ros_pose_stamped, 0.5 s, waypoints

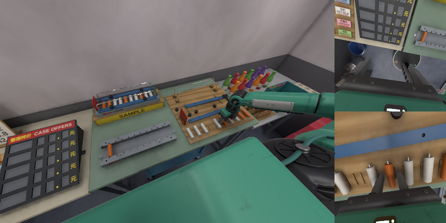R 383 -538 864, 0 0 -100, -1 -100 0, 36. L 352 412 1173, 0 0 -100, 0 -100 0, 110. Base. Head -22 50. Camera 124 -29 1476, 60 -24 -77, -37 -93 0
right_pose: {position: {x: 0.3827, y: -0.5376, z: 0.8642}, orientation: {x: -1.000, y: 0.007, z: 0.001, w: 0.002}}
right_gripper: {position: 0.0358}
left_pose: {position: {x: 0.3518, y: 0.4122, z: 1.1734}, orientation: {x: 1.000, y: 0.000, z: -0.001, w: 0.000}}
left_gripper: {position: 0.1100}
base: {forward: 0.0000, left: 0.0000, turn_left: 0.000}
head: {pan: -0.384, tilt: 0.871}

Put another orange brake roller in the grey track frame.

right_pose: {position: {x: 0.3827, y: -0.5376, z: 0.8642}, orientation: {x: -1.000, y: 0.009, z: 0.002, w: 0.002}}
right_gripper: {position: 0.0118}
left_pose: {position: {x: 0.3519, y: 0.4121, z: 1.1735}, orientation: {x: 1.000, y: 0.000, z: 0.000, w: 0.001}}
base: {forward: 0.0000, left: -0.0001, turn_left: 0.000}
head: {pan: -0.383, tilt: 0.871}
